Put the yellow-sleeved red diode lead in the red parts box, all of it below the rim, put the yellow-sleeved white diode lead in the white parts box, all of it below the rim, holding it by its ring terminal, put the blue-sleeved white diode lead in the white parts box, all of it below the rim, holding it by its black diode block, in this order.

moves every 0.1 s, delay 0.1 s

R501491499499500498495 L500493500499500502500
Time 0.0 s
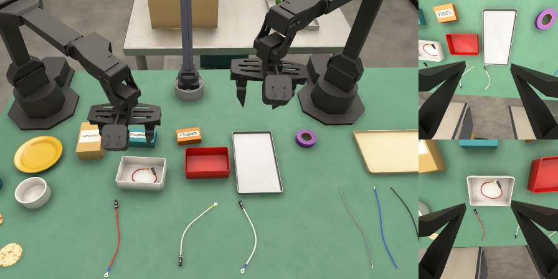C551 R455648365499600501600501502066 L532626373501600501600499502066

R502492499499498498500 L500495496
R503494499500496497486 L501499489499500501500
R506498499501491497500 L501504475499500500500
R509503499503486496482 L501511459499500499500
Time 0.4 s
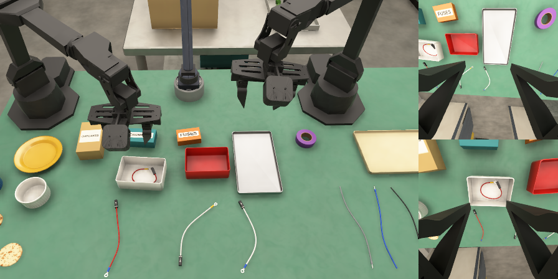C551 R455648366499600502600501505049 L532627371501600501600499502066

R513508498505481495500 L503517445
R515511497506479494480 L505521436499499498500
R516512497506478493500 L506522432498499498500
R515513497506478492492 L506523431499499497500
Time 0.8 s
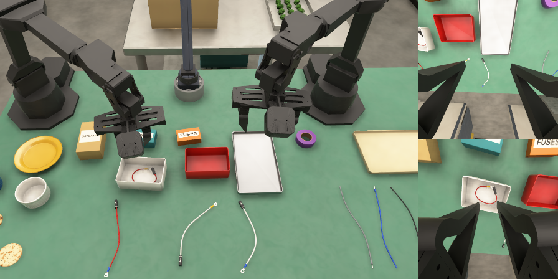C551 R458652366501600508597497525021 L532633356503600501600497501066

R514517497505481493500 L505521437
R513524497503486494500 L505518446499499498500
R511531497 L505512460
R507535498500497497500 L504505475499500499500
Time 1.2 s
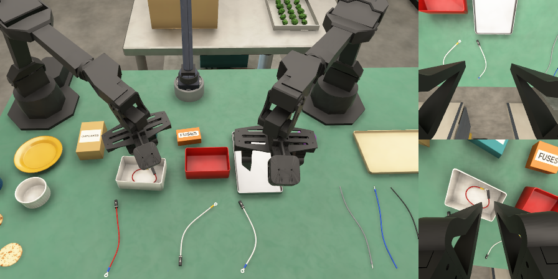C551 R462659366505599515589489544017 L533640338507600502600493502066

R503532499 L503500486
R501522500
R501511500
R501504500500500499500
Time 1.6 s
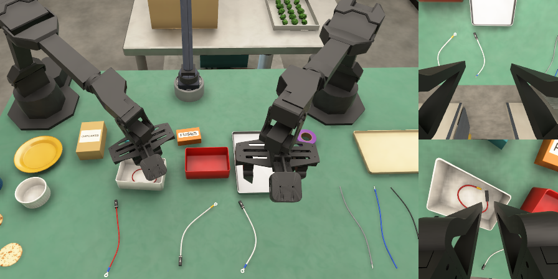C551 R463669366506599515588488545017 L534643334508600502600492502066

hold
hold
R500500500
R501505500500499499500
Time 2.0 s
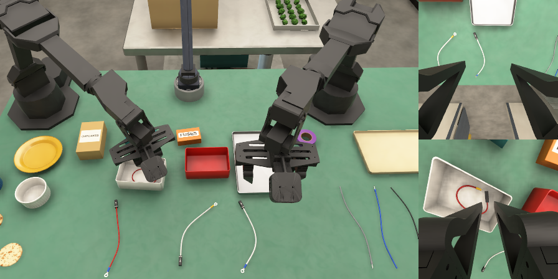C551 R463670366506599515588488545017 L534643334508600502600492502066

R503512500500499498500
R503521500
R502526500
R501527500
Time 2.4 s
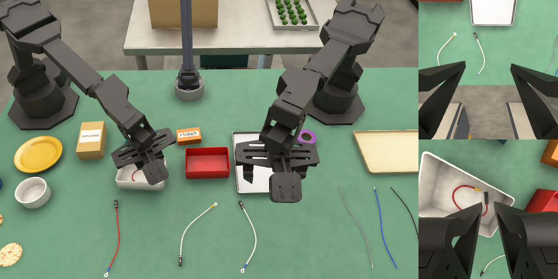C551 R464674366507599515588487546017 L534643334508600502600492502066

R501523500
R501516500
R501509500
hold
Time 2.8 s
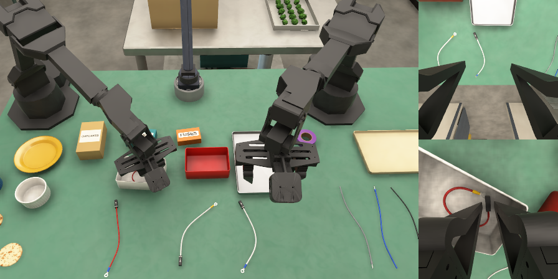C551 R464681366507599515588487546017 L534643334508600502600492502066

R501502500500500500489
hold
hold
hold
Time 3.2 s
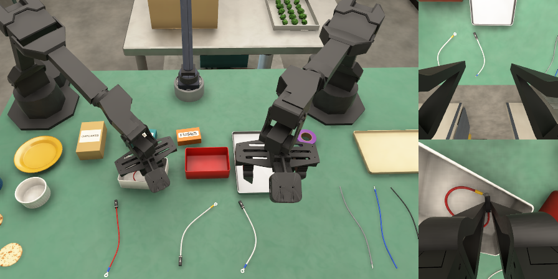C551 R464681366507599515588487546007 L534643334508600502600492502066

hold
R501502500500500500497
hold
R501502500500500500505
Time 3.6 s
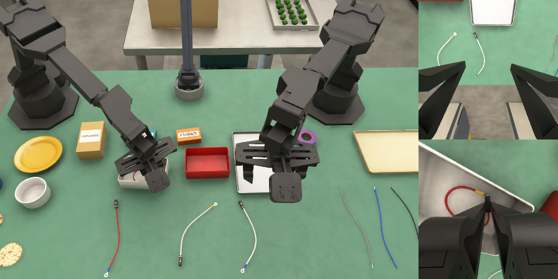C551 R464681366507599515588487546006 L534643334508600502600492502066

hold
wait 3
R500494500500499500500
R500484499500498499500
R499466499499492498500
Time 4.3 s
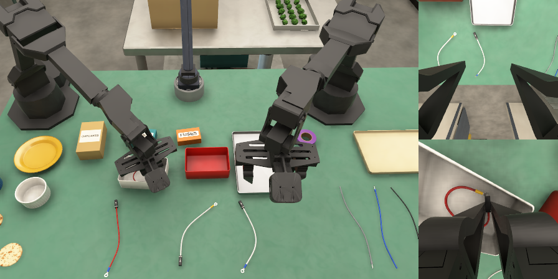C551 R464681366507599515588487546006 L534643334508600502600492502066

R500445497496487497500
R501423494494481494500
R503407493491478492500
R506400495491476491500
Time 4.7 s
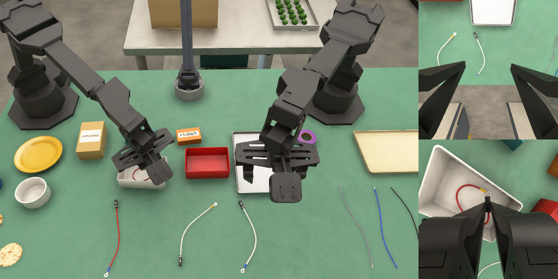C551 R462672366503599517580487558006 L534643334508600502600492502066

R510399498490475491500
R515403502491475492500
R520411505491474492500
R526428507491474493500
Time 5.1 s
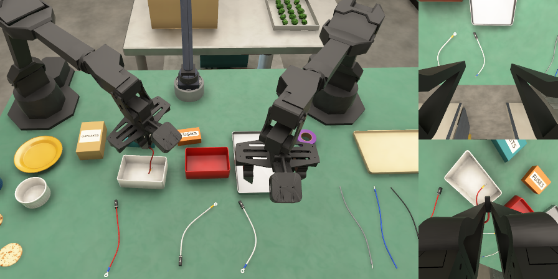C551 R465649365504599512561488578006 L534643334508600502600492502066

R531446509491474493500
R537468511491474495500
R540484512492474496500
R540491512492474497500
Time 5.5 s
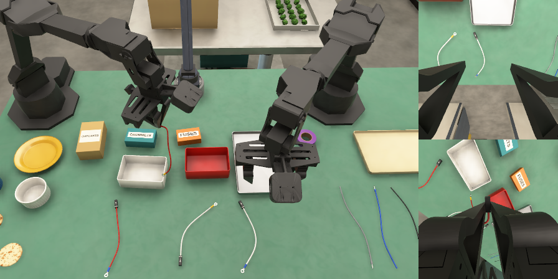C551 R474634368508600505537492593006 L534643334508600502600492502066

R538493512493474497500
R532493510493475498500
R526494509493477498500
R519493506494482498500
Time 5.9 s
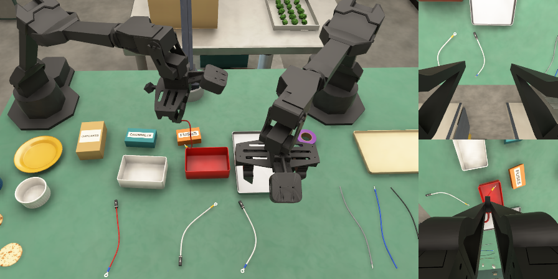C551 R484634371508600501510498600006 L534643334508600502600492502066

R513493504496487498500
R508492502
hold
hold
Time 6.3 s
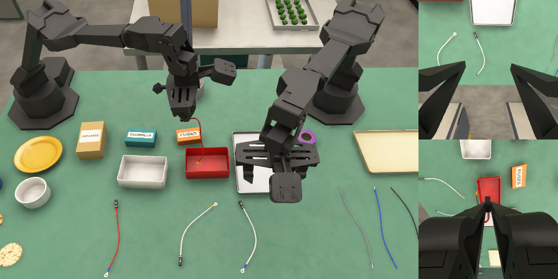C551 R488634372508600499496502600006 L534643334508600502600492502066

hold
hold
hold
hold
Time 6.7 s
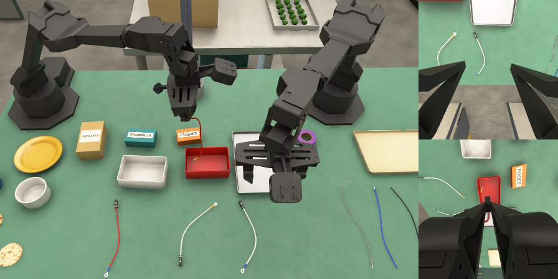C551 R488634372508600499496502600006 L534643334508600502600492502066

hold
hold
hold
hold
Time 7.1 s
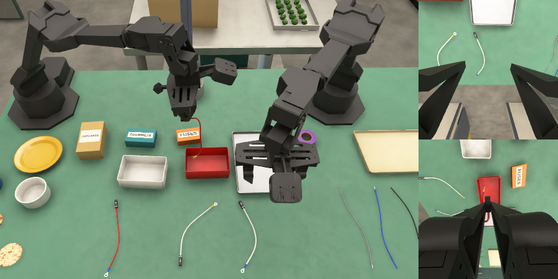C551 R488634372508600499496502600006 L534643334508600502600492502066

hold
hold
hold
hold
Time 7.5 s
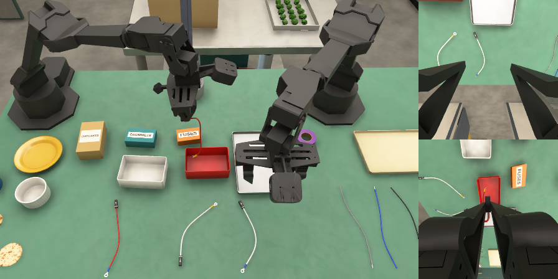C551 R488634372508600499496502600006 L534643334508600502600492502066

R502500501499499500500
R502509502500499502500
R502523501502498505500
R502536500503498506500
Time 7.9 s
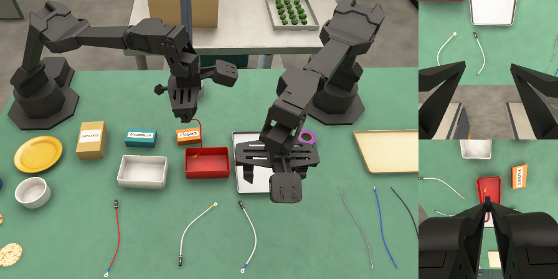C551 R489636372507600499495501600006 L534643334508600502600492502066

R511541497502499504500
R522539494500500499500
R536532494497500492500
R546523495494500487500
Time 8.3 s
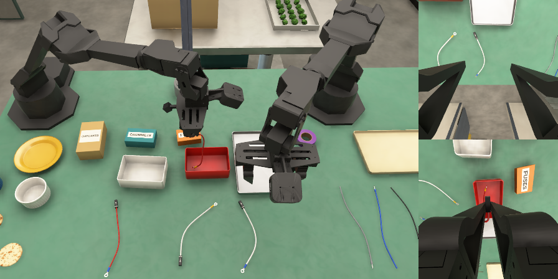C551 R492649371502600501494499600006 L534643334508600502600492502066

R549521501494499485500
R544524507495499488500
R525528512499499496500
R505529515502500504500
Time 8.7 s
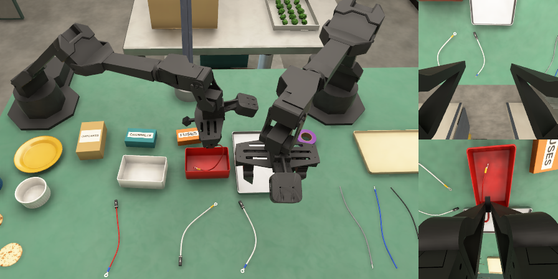C551 R504659371513599497494504600006 L534643334508600502600492502066

R486525511504500509500
R473522507505500511500
R471520504
R475513500502500504500
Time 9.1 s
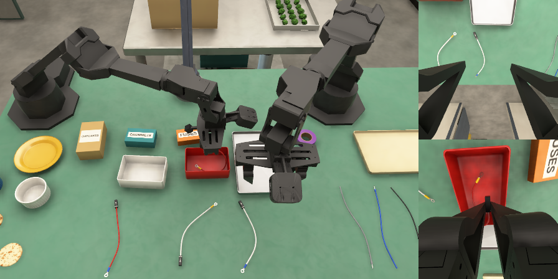C551 R501671375502600502494499600006 L534643334508600502600492502066

R483503497
R490496495
R495491495
R499486495
